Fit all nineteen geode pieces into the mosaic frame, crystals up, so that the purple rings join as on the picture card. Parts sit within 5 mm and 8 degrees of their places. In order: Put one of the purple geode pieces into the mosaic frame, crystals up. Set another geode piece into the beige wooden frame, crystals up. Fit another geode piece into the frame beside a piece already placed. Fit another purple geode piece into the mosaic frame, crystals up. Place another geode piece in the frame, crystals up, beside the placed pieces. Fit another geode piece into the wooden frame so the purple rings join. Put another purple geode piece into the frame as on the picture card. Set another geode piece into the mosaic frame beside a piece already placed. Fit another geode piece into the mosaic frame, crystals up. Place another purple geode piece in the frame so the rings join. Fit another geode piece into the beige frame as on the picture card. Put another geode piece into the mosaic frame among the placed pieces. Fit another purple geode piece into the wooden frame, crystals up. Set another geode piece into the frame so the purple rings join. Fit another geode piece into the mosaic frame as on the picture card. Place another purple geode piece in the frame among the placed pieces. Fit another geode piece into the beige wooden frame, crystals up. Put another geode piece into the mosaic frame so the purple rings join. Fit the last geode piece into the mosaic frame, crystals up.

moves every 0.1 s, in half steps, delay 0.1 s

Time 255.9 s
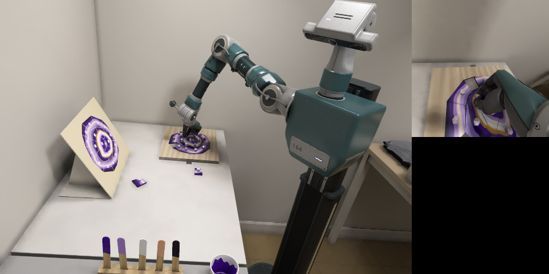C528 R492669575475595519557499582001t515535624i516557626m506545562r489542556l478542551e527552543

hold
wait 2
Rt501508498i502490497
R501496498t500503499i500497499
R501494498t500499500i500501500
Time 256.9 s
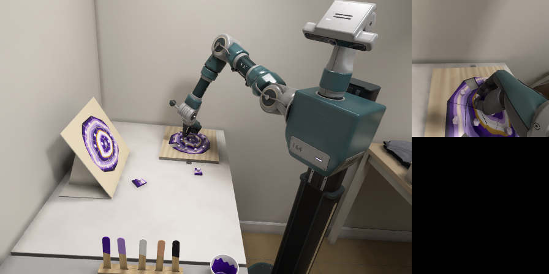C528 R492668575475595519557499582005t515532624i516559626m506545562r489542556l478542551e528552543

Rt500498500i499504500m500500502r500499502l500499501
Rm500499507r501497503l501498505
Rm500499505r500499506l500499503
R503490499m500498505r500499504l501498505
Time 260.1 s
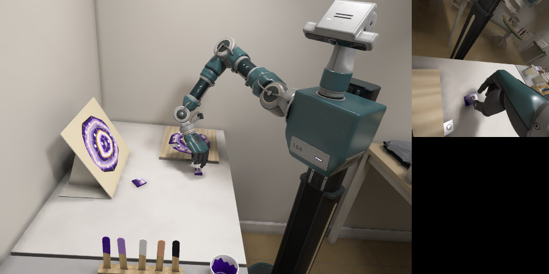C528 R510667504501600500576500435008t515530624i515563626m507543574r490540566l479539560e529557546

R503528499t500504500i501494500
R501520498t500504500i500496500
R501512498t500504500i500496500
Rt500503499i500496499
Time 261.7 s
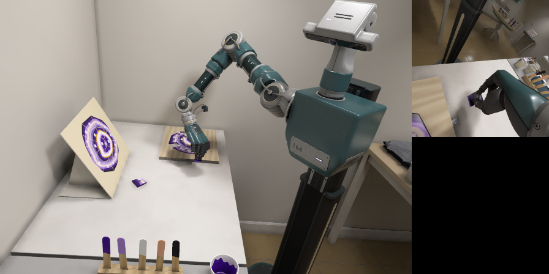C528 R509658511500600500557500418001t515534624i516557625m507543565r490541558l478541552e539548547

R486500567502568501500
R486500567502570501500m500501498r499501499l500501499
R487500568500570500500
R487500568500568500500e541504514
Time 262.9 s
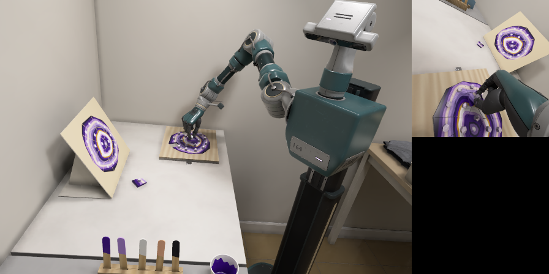C528 R499659554500600499421499439001t515534624i516557625m507545563r490542556l478542551e561546552

R485498564500568500500
R485498564500570500500
R487500565500570500500
R485498564502568501500
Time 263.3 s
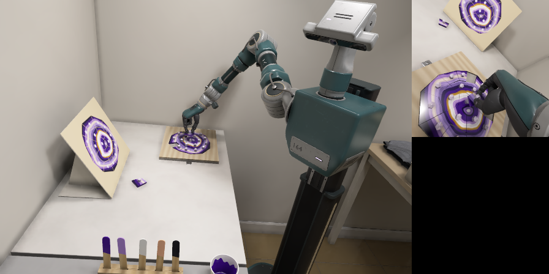C528 R497659566500600498402499479001t515534624i516557625m507545563r490542556l478542551e564546553

R485498564502568501500
R486500562501568498500
R487506553501560498500
R488514545502550501500
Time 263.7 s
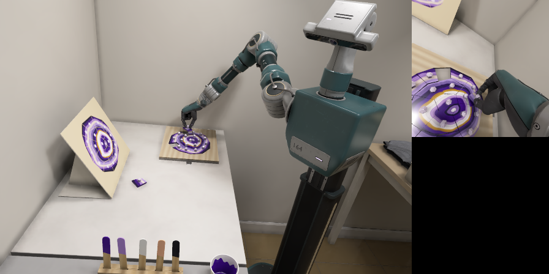C528 R494659580500600498404500528001t515534624i516557625m507545563r490542556l478542551e564547553

R490524530502534501500
R495530516502520501500
R498528506
R498520499
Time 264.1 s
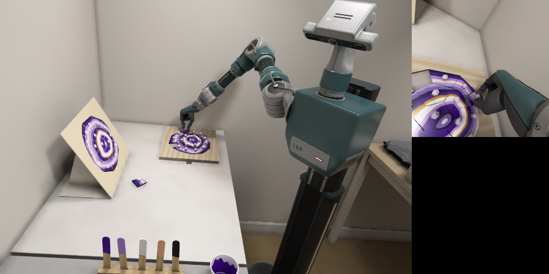C528 R492665586499600499413499549001t515534624i516557625m507545563r490542556l478542551e564555555

R499510497
R500504496501500498500
hold
hold
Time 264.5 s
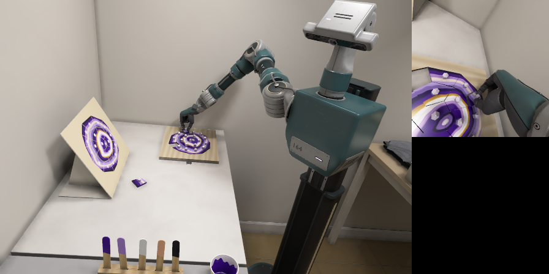C528 R492667586499600499413500549001t515534624i516557625m507545563r490542556l478542551e564557556

hold
hold
R499498497
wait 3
R500500496500502500500
R500504496500508500500
R500506496500510500500
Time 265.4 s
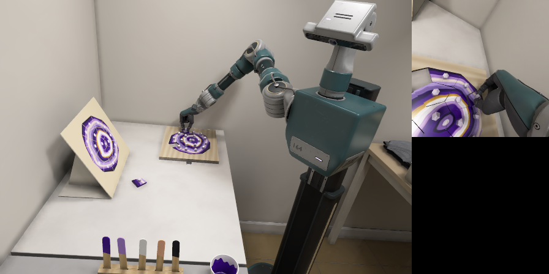C528 R492667586499600499413500550001t515534624i516557625m507545563r490542556l478542551e564556556

R499508497
R499508497
R499508497
R499508497
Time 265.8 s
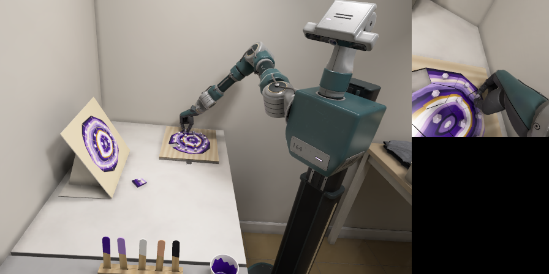C528 R492669586499600499415500553001t515534624i516557625m507545563r490542556l478542551e564559556

R499508497
hold
hold
R500500496
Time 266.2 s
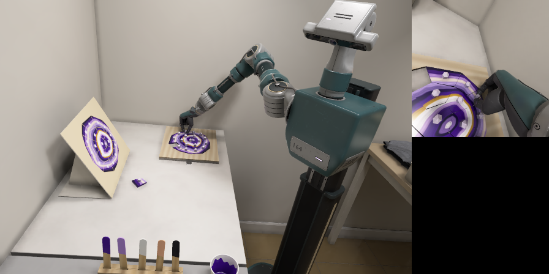C528 R492671586499600499415500553001t515534624i516557625m507545563r490542556l478542551e564560557

hold
hold
R499498497t501506498i501494498
R499496497t500499500i500499500
Ri500501500
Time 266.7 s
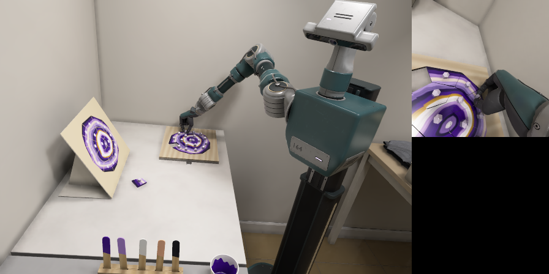C528 R492671586499600499415500553002t515534624i516557625m507545563r490542556l478542551e564560557

R499494497t500499500i500502500
R499492497t500499500i500502500
R501490498t500497500i499503500
R501482498
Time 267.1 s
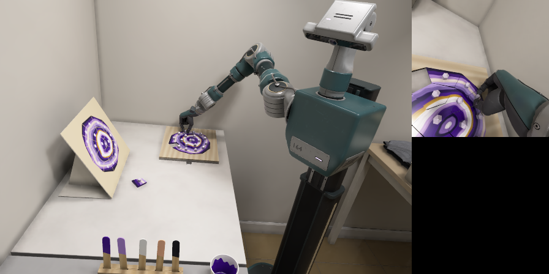C528 R492669586499600499415500553005t515532624i516559625m507545563r490542556l478542551e564559556

R500470496t500499500i499503500m500500502r500500502l500499502
R498458492500496500500i500503500m500500504r500499504l500499503
R497452486500490500500i500502500m500497506l501498506
R491464470500476500500t501500500m499499507r500499506l501499503
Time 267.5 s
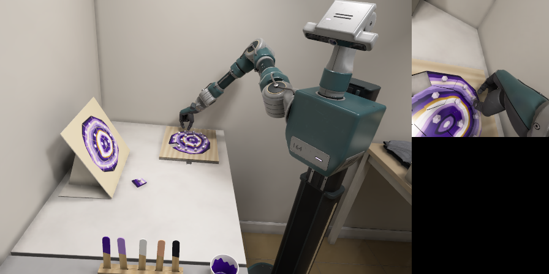C528 R491662585499600499414500551009t515530624i515563625m507544565r490541559l478541553e563551554

R481482452500462500500l501498504
R475494436500448500500m500500503r500499505l501499503
R470498424500436500500t500499500m500500502r500500502
R469500416499430502500m500500502r500500502l500500502e469504497
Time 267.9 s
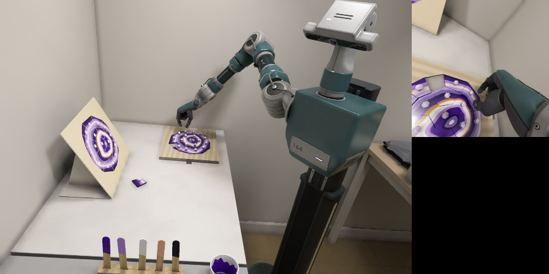C528 R487659575499600499403500523008t515530624i515564625m506543571r490540565l479539558e559547552

R470500414499430502500
R471500415500430500500m500501502
R470500417500430500500
R468500417500430500500
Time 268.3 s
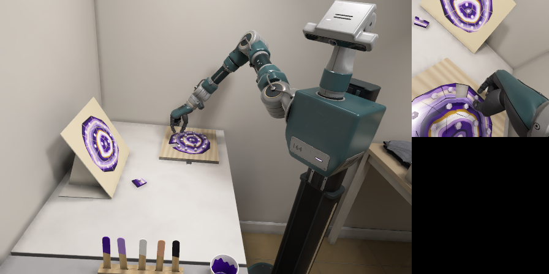C528 R482658560499600499402499478009t515529624i515564625m506543573r490540566l478539560e554547551

R468498417500432500500
R470498417500430500500
R470498417500430500500
R470500417500432500500
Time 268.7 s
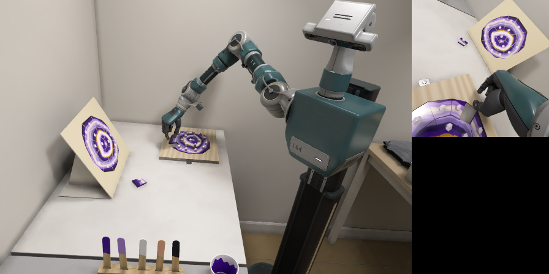C528 R475658541500600500430500428009t515530624i515564625m506544574r490540566l478539560e540550548

R470500417500432500500
R470498417500430500500
R470498417499430502500
R471498415499432502500
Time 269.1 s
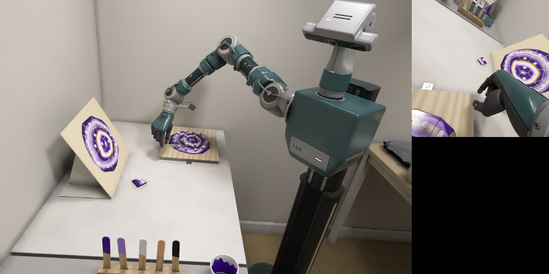C528 R468658524500600500474500403009t515529624i515564625m506544574r490540566l478539560e529557545

R471498415500432500500
R470498417500430500500
R472498418500430500500
R472498418500432500500
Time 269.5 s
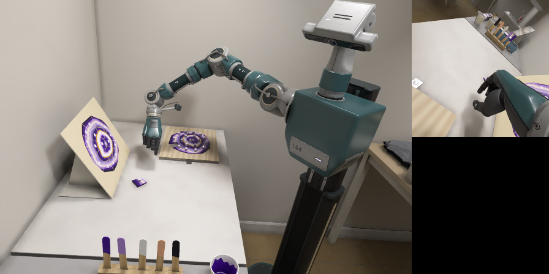C528 R461658506500600500525500403009t515529624i515564625m506544574r490540566l478539560e519573542

R472498418502432501500
R474498419502430501500e436600430
R475500420503430499500e432582413
R477504425503438499500e437562409
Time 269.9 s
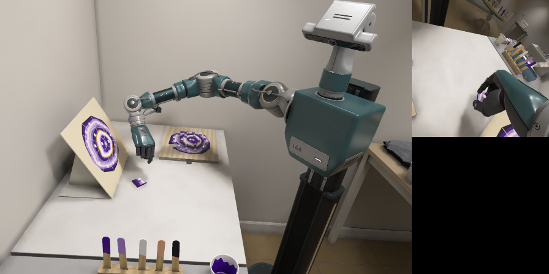C528 R455658490499600500568501427009t515529624i515564625m506544574r490540566l478539560e507593528

R482512439500450500500e450550418
R490520460500466500500
R498528477502480501500
R501526491502490501500
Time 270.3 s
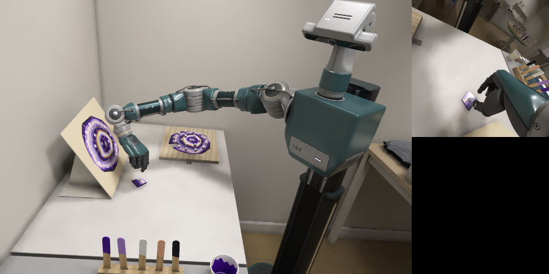C528 R451661478500600501588500452009t515529624i515564625m506544574r490540566l478539560e500601516

R504520498
R504510500
hold
R503498499
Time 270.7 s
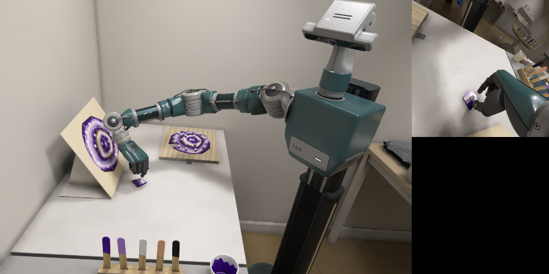C528 R451665478500600501589501455009t515529624i515564625m506544574r490540566l478539560e500602514

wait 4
R504498500
hold
hold
hold
R503502499500510500500
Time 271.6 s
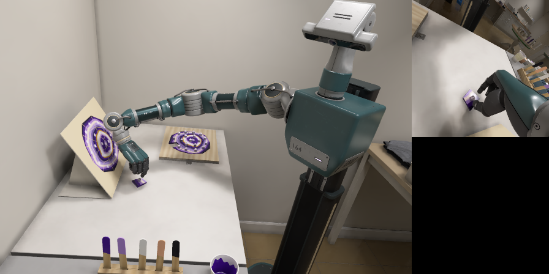C528 R451665478500600501589501455009t515529624i515564625m506544574r490540566l478539560e500602515

R502508501500520500500
R502510501500524500500
R502512501500524500500t500502500i500497500
R503520499t500504500i500495500
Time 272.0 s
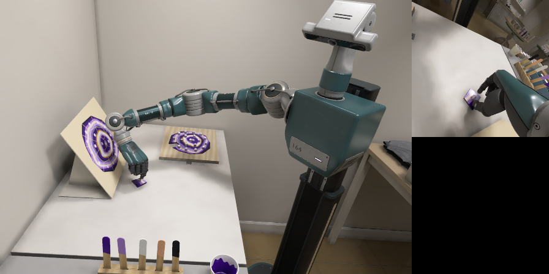C528 R451667478500600501582501443009t515529624i515564625m506544574r490540566l478539560e501602516

R503526499500506500500t500504500i500495500
R503522499t500504500i501495500
R503512499t500504500i501495500
Rt500501499i500497499
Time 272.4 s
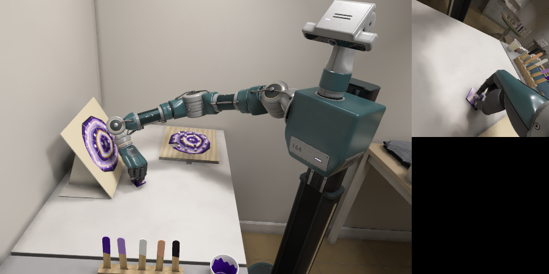C528 R450672478500600501580500439003t515533624i516558626m506544574r490540566l478539560e502604516

Rt501506498i501493497m500500499r500500498l501500499
Rt501510497i502489496m500500497r500500497l501500497
Rt501512496i502489496
R503496499m500500497r500500497l501500497
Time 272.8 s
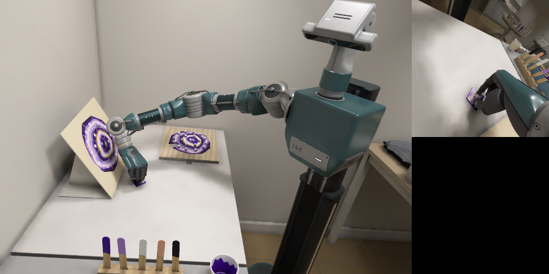C528 R451672478500600501580501439002t515534624i516557625m506544572r490540564l479539558e502604516

R503478499t501512496m500500497r500500497l501500497
R504456500m500500497
R506436506t501511497m500500497r500500497l500500498
R511432516m500500497r500501497l500500498
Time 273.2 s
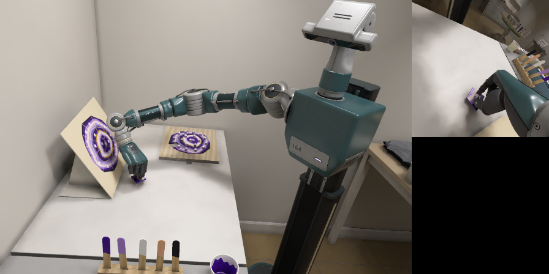C528 R451665478500600501580501439001t515534624i516557625m506544568r490540561l479539554e502601518

R518450542499502502500
R528474571500504500500m500500497r500501498l500501498
R540492600500506500500
R548496614500508500500m500500497r500501498
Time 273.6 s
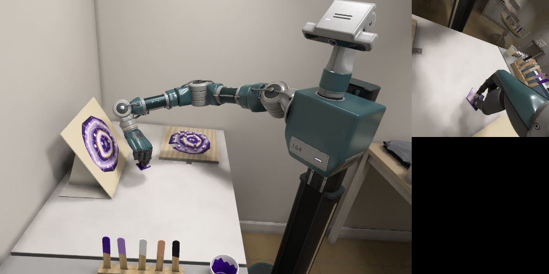C528 R456658492500600501578501437002t515534624i516557625m507544565r490541558l479540552e508593530

R552498622500508500500
R552498622498508499500m500501498r500501499l500501499
R551498623498508499500
R550498622501508498500
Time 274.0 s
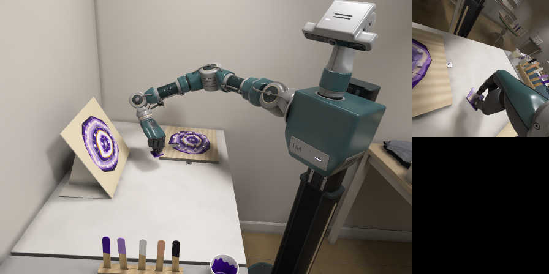C528 R466658518500600500574500433002t515534624i516557625m507545563r490542557l478541551e518577540

R550498622503508499500r499501499l500501500
R551500621500506500500
R547504611500506500500
R539512594
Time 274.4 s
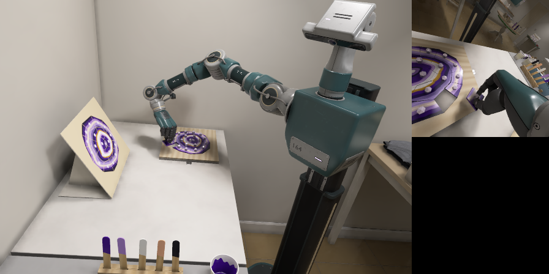C528 R476658543500600500570500429002t515534624i516557625m507545563r489543556l478542551e521567542

R528524563501504498500
R518532535
R510532514
R505524503
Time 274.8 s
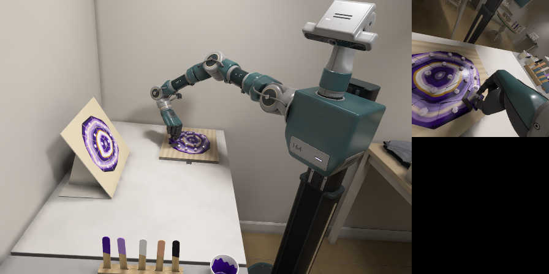C528 R479664553501600500569499428002t515534624i516557625m507545563r489543556l478542551e520571542

R504512498502500501500
hold
hold
hold
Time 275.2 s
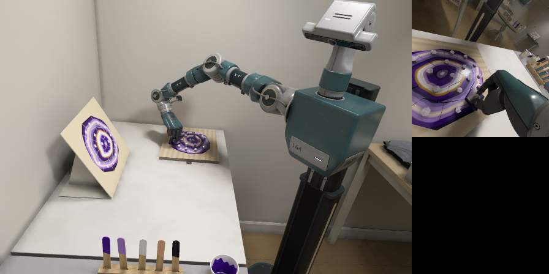C528 R479665553501600500569500428002t515534624i516557625m507545563r489543556l478542551e520572542

hold
R502502497502496501500t502512496
R502506497501492503500
R504508498
R503510499
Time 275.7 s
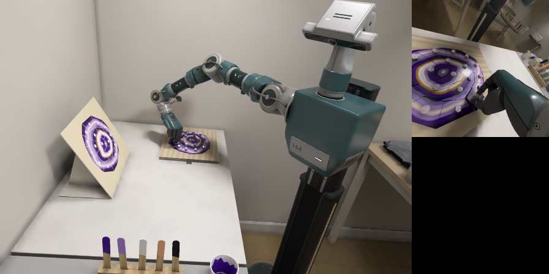C528 R479667552500600501572501430002t516535624i516557625m507545563r489543556l478542551e520572542

R503510499
R504508498
R504506498
R504506498
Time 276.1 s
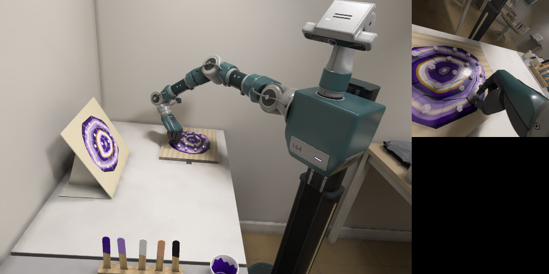C528 R479669553500600501571501430002t516535624i516557625m507545563r489543556l478542551e520574542

hold
hold
R503498499
hold
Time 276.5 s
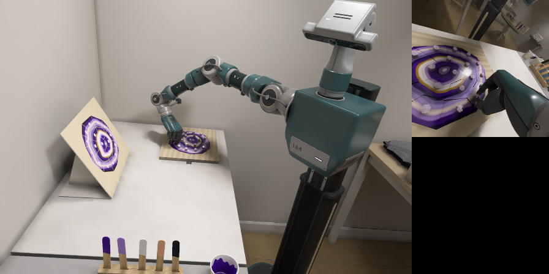C528 R479669553500600500571501430002t516534624i516557625m507545563r489543556l478542551e519575542

hold
hold
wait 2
R504498498t501507498i501493498
R504496498t500502500i500498500
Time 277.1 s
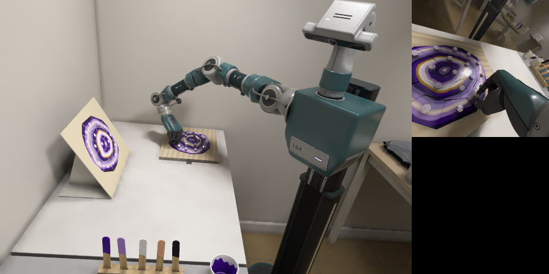C528 R479669553500600501571501430002t516534624i516557625m507545563r489543556l478542551e519574542

R504494498t500499500i500501500
Rt500499500i500501500
R501494498t500498499i500502499
R501490498t500498500i500502500
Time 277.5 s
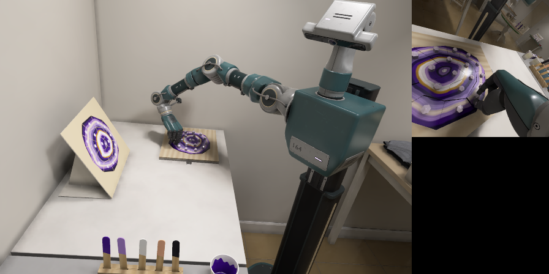C528 R480668553500600501571501430005t516533624i516559626m507545563r489543556l478542551e520574542

R501478498t500497500i499503500
R504464498t500498500i499504500m500500502r500499502l500499501
R507432493t500499500m500497504r501497503l501498505
R514402485m500500505r500498506l500499503
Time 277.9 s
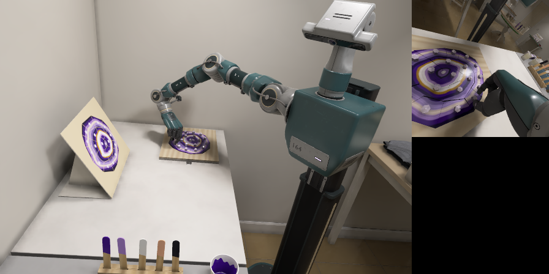C528 R480663552500600501571501430009t516530624i515562625m507545564r490542557l478541552e521567543

R532386468m500498506r500499504l501498506
R551388450m500500507r500500503
R561406442r500500502
R557430444m499501504r500500502
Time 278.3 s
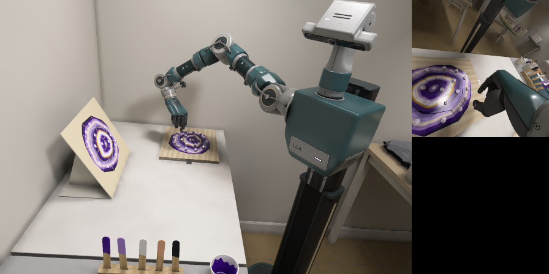C528 R487641545499600501571501430009t516530624i515564625m507543571r490540562l478539558e532543542

R540462459r500500502l500500501
R524488477r500500502
R511500490m500500501r500500502
Rr500500502l501500501
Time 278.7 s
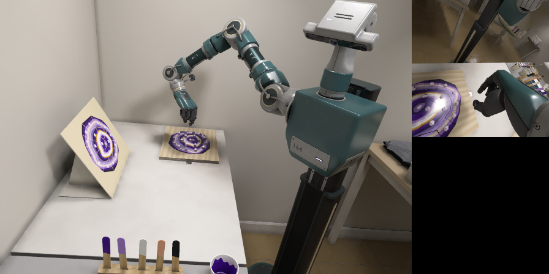C528 R495634538499600501571501430009t516530624i515564625m506543574r490540565l478539559e536536540

hold
hold
hold
hold
